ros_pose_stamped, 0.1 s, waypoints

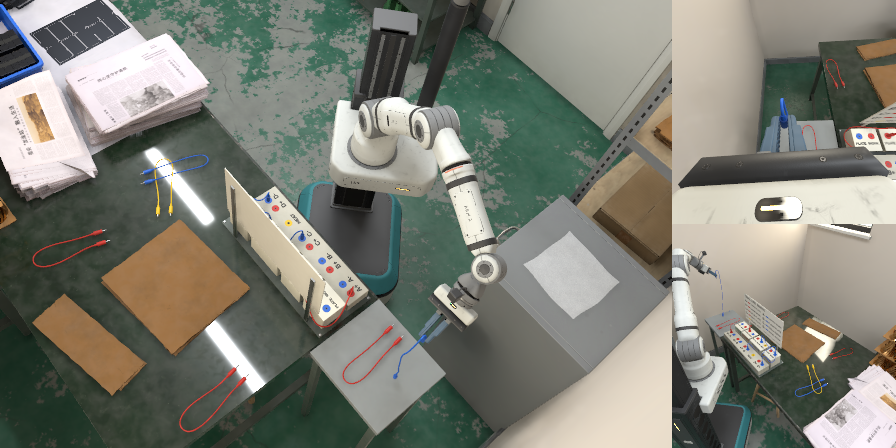R 767 145 402, 55 -49 -68, -66 -75 1, 11. Base. Camera 1343 -179 1888, -50 4 -87, -9 99 10
pose: {position: {x: 0.7666, y: 0.1450, z: 0.4021}, orientation: {x: 0.859, y: -0.322, z: 0.372, w: 0.144}}
gripper: {position: 0.0108}
base: {forward: 0.0000, left: 0.0000, turn_left: 0.000}

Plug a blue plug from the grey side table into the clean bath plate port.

pose: {position: {x: 0.7945, y: 0.1675, z: 0.3871}, orientation: {x: 0.839, y: -0.341, z: 0.393, w: 0.161}}
gripper: {position: 0.0000}
